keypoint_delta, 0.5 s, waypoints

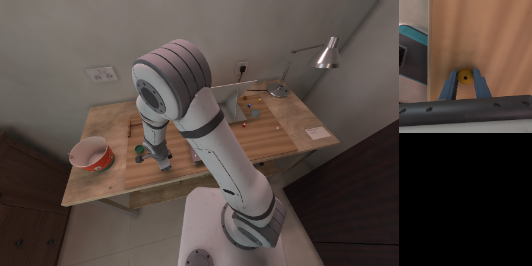R -172 697 299, 0 100 0, -46 0 89, 27. Base. Head 5 54. Camera 1543, 0 81 59, 100 0 0

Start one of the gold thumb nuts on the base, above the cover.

R553430510497501532504501469 B500500500 E500500
